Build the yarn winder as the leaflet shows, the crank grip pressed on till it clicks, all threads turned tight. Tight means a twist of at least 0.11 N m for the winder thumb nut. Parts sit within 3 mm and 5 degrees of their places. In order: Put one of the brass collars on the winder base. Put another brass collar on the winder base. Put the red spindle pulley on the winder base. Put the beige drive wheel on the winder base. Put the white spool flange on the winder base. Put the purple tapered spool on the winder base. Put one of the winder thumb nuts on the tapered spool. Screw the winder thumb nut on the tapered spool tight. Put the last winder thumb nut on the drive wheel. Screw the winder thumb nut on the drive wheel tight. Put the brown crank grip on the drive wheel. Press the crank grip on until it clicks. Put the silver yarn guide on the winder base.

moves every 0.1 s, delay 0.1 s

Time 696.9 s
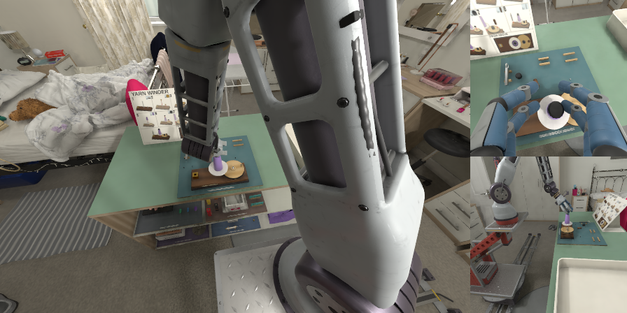C549 R478619364500576565600500500030t518477647i518523647m482530648r482477646e502483299 E490549

R508500485m500489497
R525500494m500487497
R523500508m500495499
R512500519m500500501
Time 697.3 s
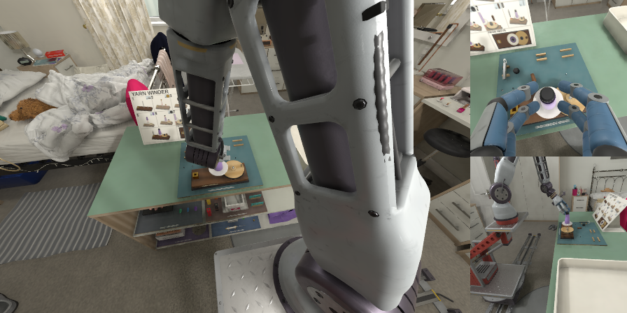C549 R484619360500576565600500500030t518477647i518523647m482521646r482477646e505481298 E490549

R509501523m500502501
R509500522r500506500
R492501515r500511499
R474501505r500512498
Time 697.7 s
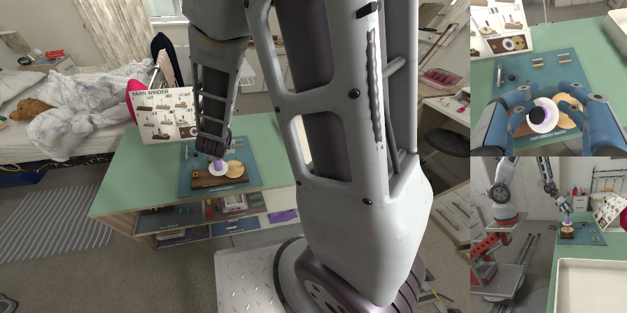C549 R486619368500576565600500500030t518477647i518523647m482522647r482471648e507482301 E490549

R476500492r500505499
R489499481r500500499
R492499478r500498500
R492500478
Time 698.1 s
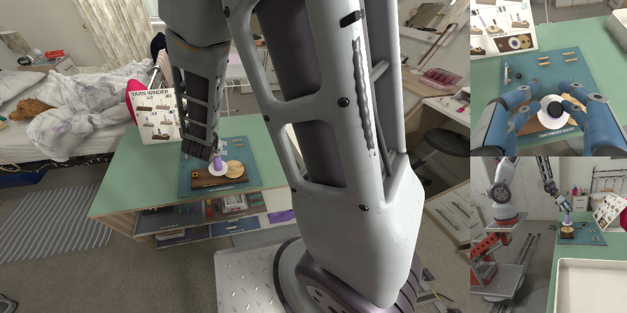C549 R478619363500576566600499500030t518477647i518523647m482531648r482478646e502483298 E490549

R507501485m500490498
R525501495m500488498
R524500508m500495499
R512499518m500500499
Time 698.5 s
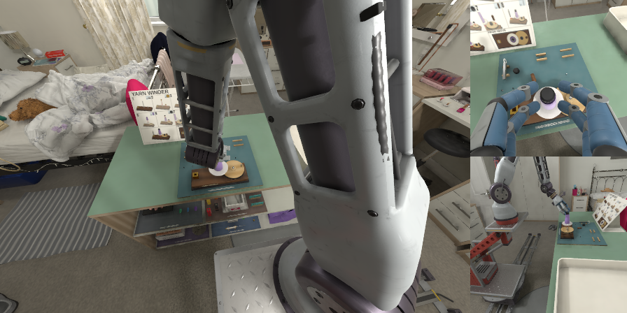C549 R484619360500576565600500500030t518477647i518523647m482521647r482477646e505482298 E490549

R508500523m500502500
R509500523
R492501515r500511499
R475500505r500512499
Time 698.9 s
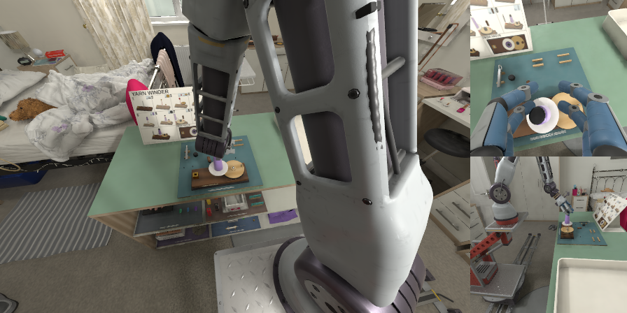C549 R486619368500576565600500500030t518477647i518523647m482523646r482471647e507482301 E490549

R476500492r500505499
R488500482r500500499
R492500477r500498500
R492500478m500495499
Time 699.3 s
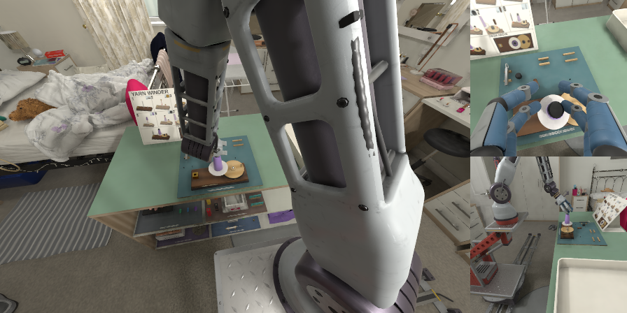C549 R478619362500576565600499500030t518477647i518523647m482531648r482478646e502483298 E490549

R507500485m500490498
R525500495m500488498
R524500508m500494499
R512500519m500499500
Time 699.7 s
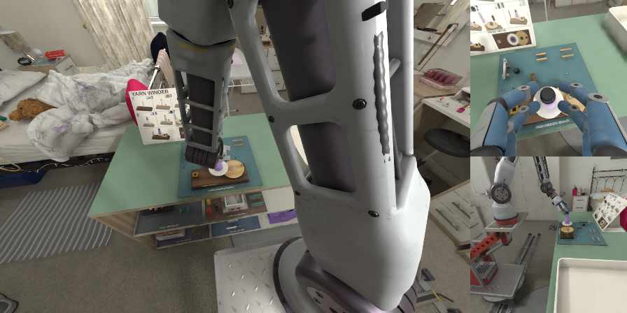C549 R483619359500576565600500500030t518477647i518523647m482522646r482478646e503482297 E490549

R509501523m500502500
R509500522
R492500516r500512499
R474500505r500512498
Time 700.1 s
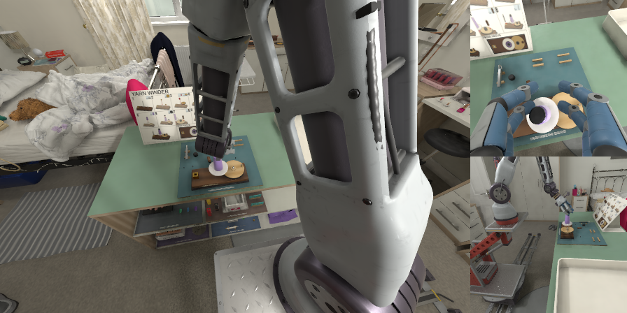C549 R484619368500576565600500500030t518477647i518523647m482523646r482474647e506483302 E490549

R476500492r500505499
R489500482r500500499
R492500478r500498500
R492501477m500495499
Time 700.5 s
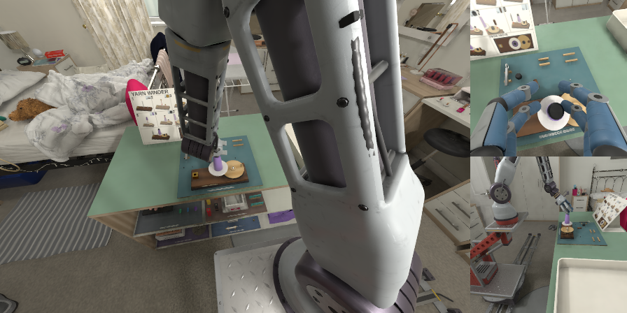C549 R478619364500576565600499500030t518477647i518523647m482529648r482479646e502483299 E490549

R508500484m500489498
R524500494m500487498
R517500508m500494499
R500500518m500499500
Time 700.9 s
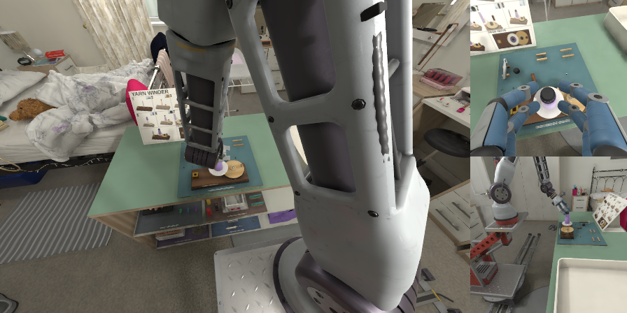C549 R483619359500576565600500500030t518477647i518523647m482521646r482477646e503482297 E490549

R495500514m500502500
hold
hold
hold
R500500500501507500500t500504499i500496499m500497500r500503500
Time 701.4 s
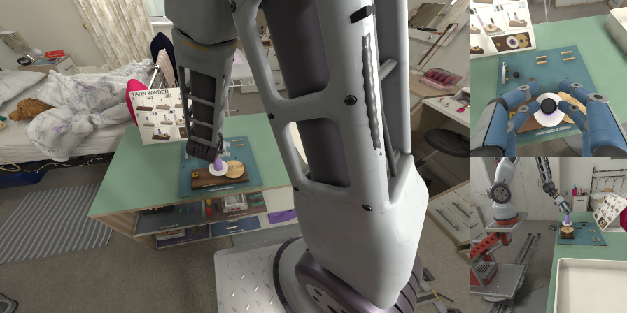C549 R482619364500576565600500500030t518477647i518523647m482523646r482477646e504482299 E490549

R499500500500514500500t500506499i500494499m500495500r500504500
R499500500500517500500t500505500
R500500500500517500500t500504500i500496500m500499500r500504500
R500500500500517500500t500504500i500496500m500500499r500499500
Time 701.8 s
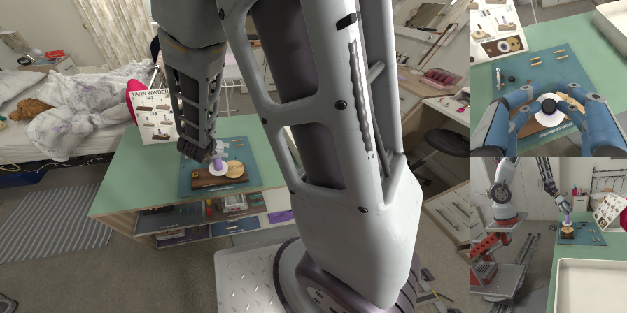C549 R482619364511575565599500484020t518482646i518519646m482520647r482480646e501484299 E490549

R501500500500517500500t500501500i500499500m500497499r500501500
R500501499500517500500t500506497i500490496m500487495r500511496
R500500500500517500500t500514493i500478489m500474489r500525489
R500500500500517500500t500522488i500469482m500464481r500535481
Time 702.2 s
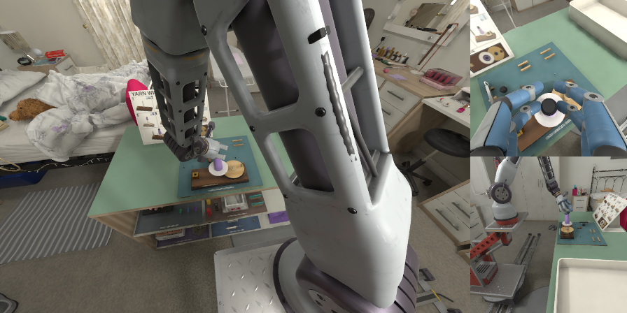C549 R482619363526575560591500460013t518486646i518514645m482519646r482481646e496486299 E490549

R500500499500517500500t500517491i500476486
R500500499500517500500t500509496i500488494m500473487r500526488
R500500499499516500500t500501500i500498500m500482493r500517494
R500500499499511500500t500494502i500508503m500492497r500507498
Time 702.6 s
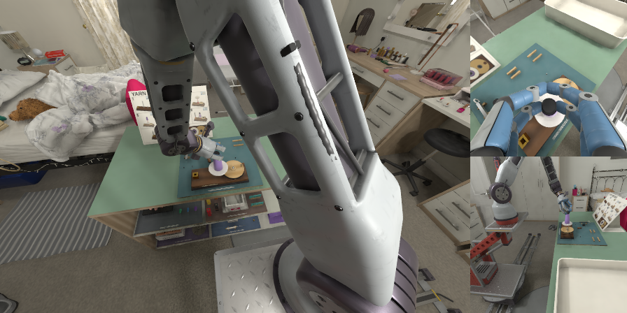C549 R483619363542575550577500436000t518493642i518504641m482517646r482483645e492490301 E490549

Rt500491503i500512504m500496499r500502500
Rt500493502m500496499
R500500500t500504498i500496498m500485494r500514495
Rt500516492i500478489m500472486r500527487
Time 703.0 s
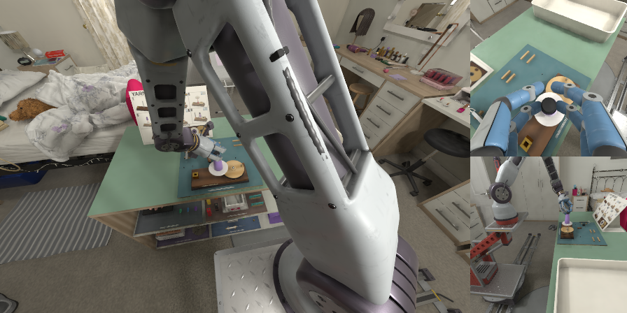C549 R483619363545576547572500431012t518485645i518513644m482518646r482482646e492490302 E490549

R500500500500505500500t500524487i500468480m500461477r500538478
R500500500500510500500t500517491i500476485r500537479
R500500500500509500500t500510495i500485492m500469484r500530485
Rt500503499i500494498m500477490r500521492
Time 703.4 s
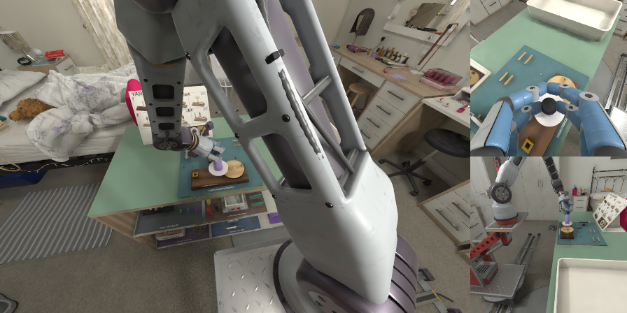C549 R483619363549576543566500425000t518494642i518503640m482517646r482483645e491492303 E490549

Rt500496501i500504502m500487495r500512496
Rt500490503i500513505m500497499r500502500
Rt500485504i500505504m500506500r500494500
Rt500482503i500515504m500509499r500492499
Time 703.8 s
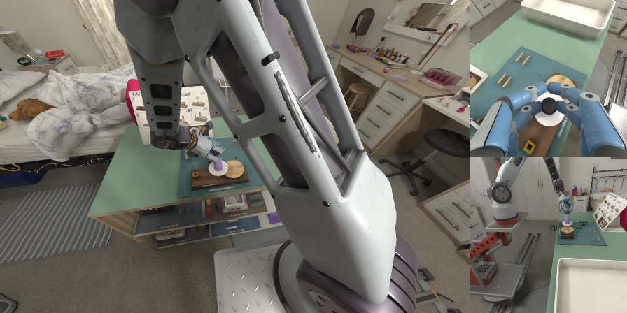C549 R483619363550576542565500424002t518489643i518508642m482518646r482483645e491492303 E490549

Ri500513502r500493498
Rm500509500r500490500
Ri500510501m500504501r500495502
Ri500506500m500501501
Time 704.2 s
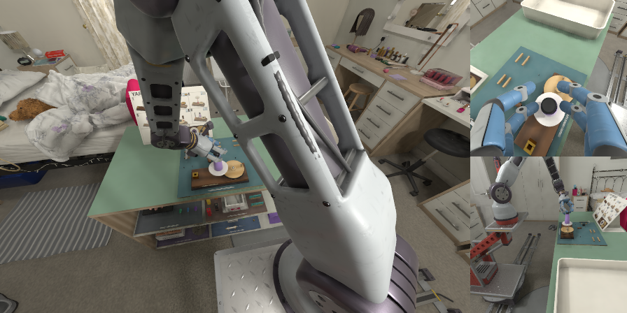C549 R483619363550576542564500423035t518472646i518523646m482527646r482474644e491492303 E490549

Rr500501501
Rt500501500i500501499
Ri500499500
Ri500499500
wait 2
R499487500503495500500t500497500i500504500m500504500r500497500
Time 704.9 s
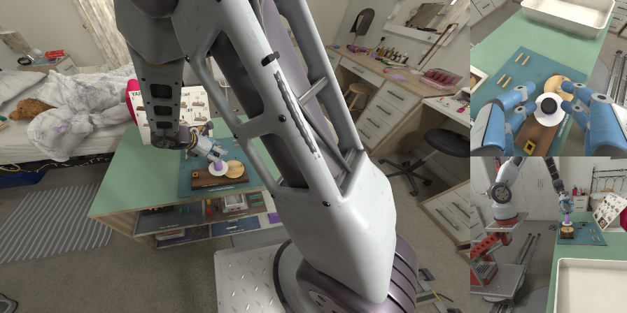C549 R483619363550576542564500423039t518472646i518527646m482528647r482472646e491492303 E490549

R498473501506488499500t500493500i500508500m500507500r500493500
R495466502510482498500t500490500i500511500m500510500r500490500
R490469507512477497500t500490500i500510500m500510500r500489500
R483479514512474497500i500507500
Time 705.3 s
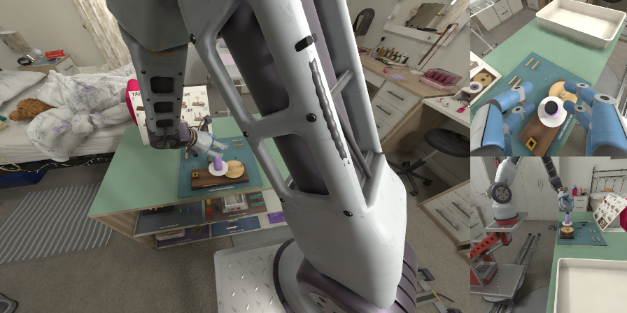C549 R481608364541569559578506438056t518464646i518536646m482535647r482465646e496484294 E490549

R476492522511473496500
R473502525510472496500
R474508524508471496500
R476515522505470497500
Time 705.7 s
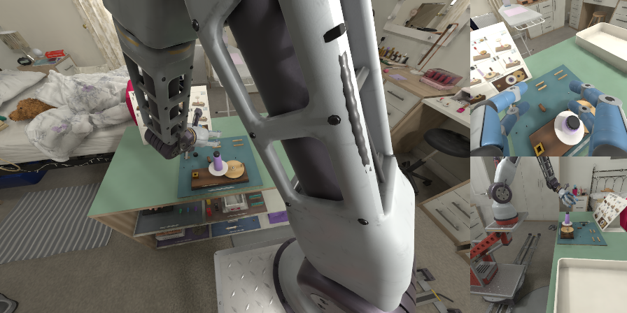C549 R470605374516557581597508476065t518459646i518541646m482540647r482459646e495486297 E490549

R477520520503469498500
R480527519500469498500
R481531518498470499500
R482532520497470500500
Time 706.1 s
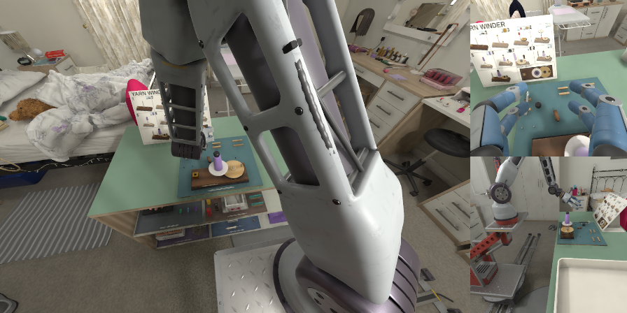C549 R461612381485555582599504515065t518459646i518541646m482541647r482459646e495490305 E490549

R482530522497470501500
R482528525498470501500
R481526526499470500500
R482530524499469498500
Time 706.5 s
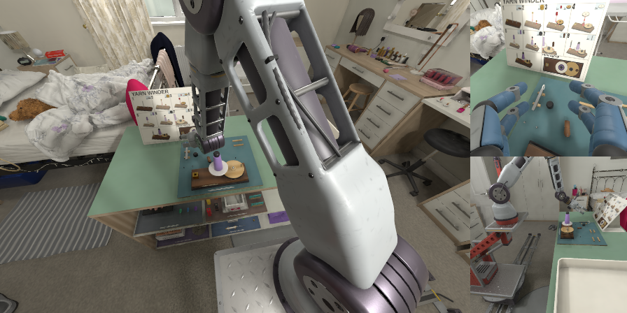C549 R451625390452557566583506555065t518459646i518541646m482541647r482459646e499500322 E490549

R485534520499469496500
R491540515499471494500
R495541510500475493500
R497537506500482494500
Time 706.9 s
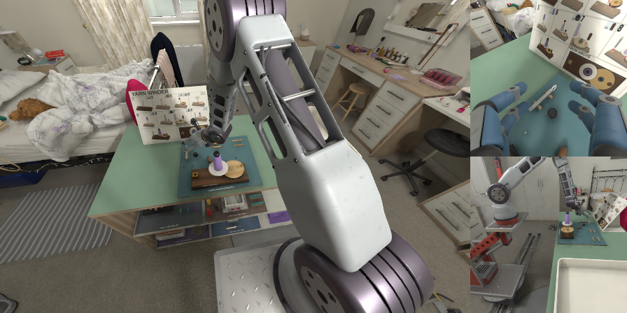C549 R444639397432562539552503586065t518459646i518541646m482541647r482459646e504514337 E490549

R498528503499489495500
R499515501499494497500
R500505501
hold
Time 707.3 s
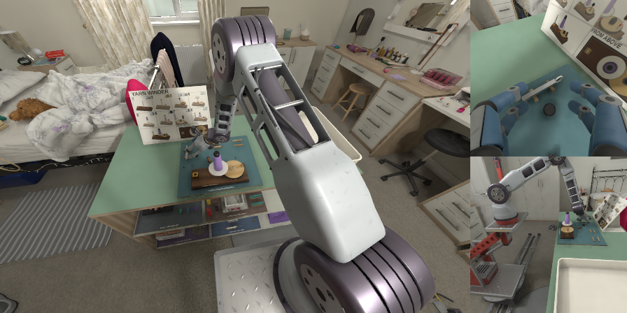C549 R443652398430567525534500594065t518459646i518541646m482541647r482459646e504525344 E490549

hold
R500506500t500502500i500498500m500498500r500502500
R500513500501500501500t500505500i500495500m500495500r500505500
R500516500t500509500i500491500m500491500r500509500
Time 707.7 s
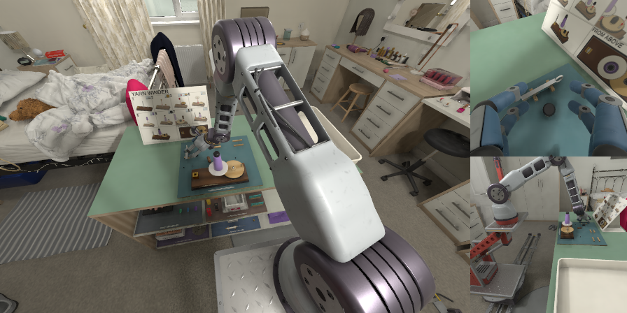C549 R443653398430567525534500594065t518459646i518541646m482540647r482459646e504526345 E490549

R500515500t500510500i500489500m500489500r500511500
R500513500t500511500i500488500m500488500r500512500
R500510499t500511500i500488500m500488500r500512500
Rt500511500i500488500m500488500r500511500
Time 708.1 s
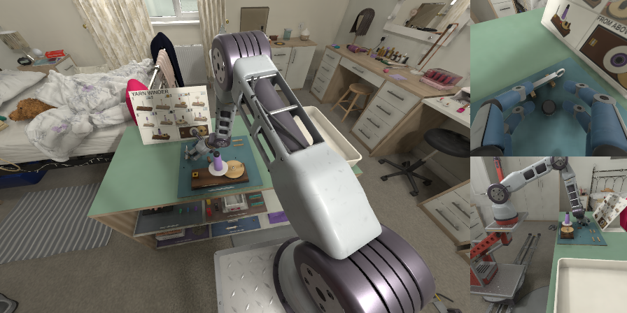C549 R443659398430566525534500594043t518471646i518530647m482529647r482470646e503531347 E490549

R500502500t500511500i500489500m500489500r500511500
Rt500502500i500496499m500495499r500504499
Rt500508497i500487495m500485495r500514496
Rt500515493i500477490m500475489r500523490
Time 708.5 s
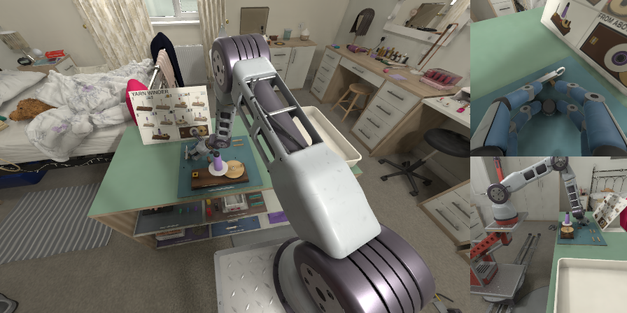C549 R443660398430566526534500594018t518483646i518517646m482520647r482481646e503532347 E490549

Rt500519491i500474487m500470486r500528487
Rt500513494i500482491
Rt500507498i500491496m500476489r500524490
R502499500t500499501i500501501m500485495r500514496
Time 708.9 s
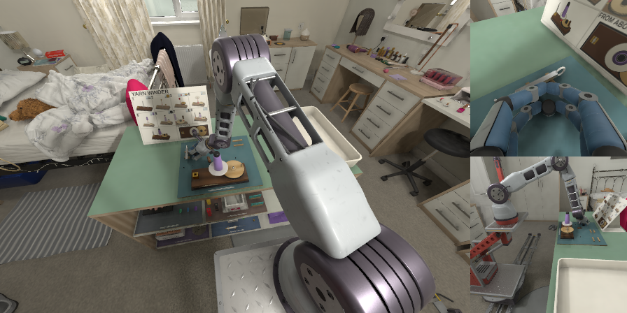C549 R443660398430566526534500594000t518492642i518503641m482517646r482483645e503532347 E490549

R510490500t500492503i500510504m500495499r500504499
R520478500500498500500t500492502i500511504m500496499r500503499
R533471498500495500500t500496501i500505502m500493498r500507498
R543472495500493500500t500506498i500492497m500484494r500516494
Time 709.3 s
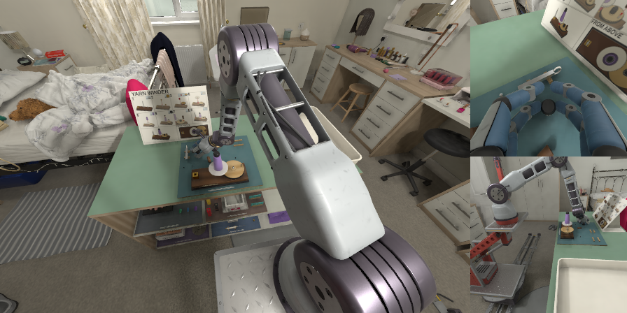C549 R449654398429566524532500595010t518485645i518512644m482517646r482481646e507528347 E490549

R548475489500491500500t500514494i500481490m500475488r500526489
R548478483499490500500t500515493i500480489m500472486r500528487
R548479478499489500500t500508496i500488494m500474488r500526488
R547481475500489499500t500501499i500498499m500482493r500518493
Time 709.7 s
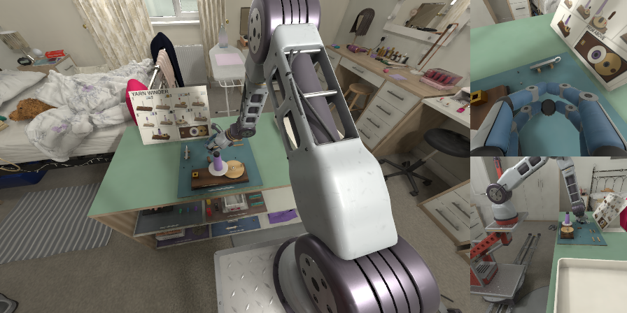C549 R469643392427566515520500598000t518492642i518503640m482516646r482482646e522517346 E490549

R546484472500489499500t500494502i500507503m500492497r500508497
R544487468499490500500t500492503i500511504m500497499r500503499
R539494463499491500500i500510504m500496499
R532500460499493499500t500503499i500497499m500487495r500513495
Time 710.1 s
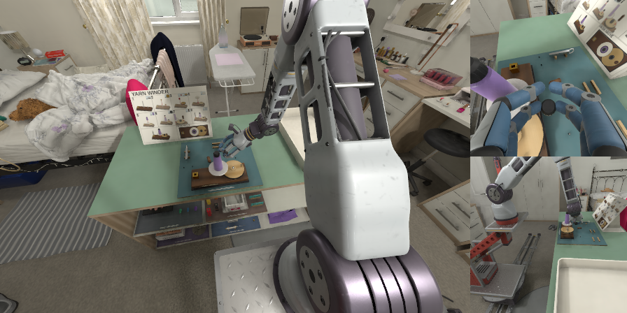C549 R490637377425567503504500600011t518485645i518512644m482518646r482481646e539506341 E490549

R521505463t500513495i500483492m500476490r500524490
R511508470500498500500t500516493i500478489m500471486r500529487
R504507483m500472486r500528487
R501502494t500503499i500496499m500481492r500519493
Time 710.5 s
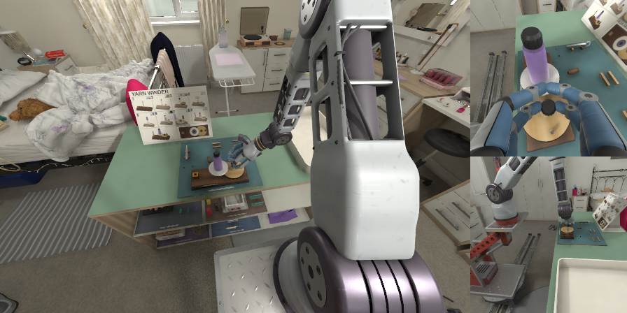C549 R496639365425567500500500600000t518492642i518503641m482516646r482482646e543505341 E490549

R500500499t500495502i500506503m500491497r500509498
Rt500491503i500511504m500496499r500503499
Rr500504499
R499502500t500499500i500502500m500491497r500510497
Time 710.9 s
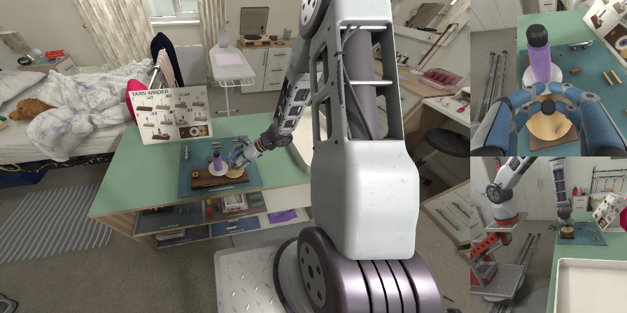C549 R496639364426567500500500600008t518486645i518510644m482517646r482481646e543505341 E490549

R498505500t500509496i500489495m500482493r500519493
R499508500t500516493i500479490m500473487r500528487
R500508500t500514493i500481490m500472486r500528486
R500508500t500507497i500489495m500474488r500526488
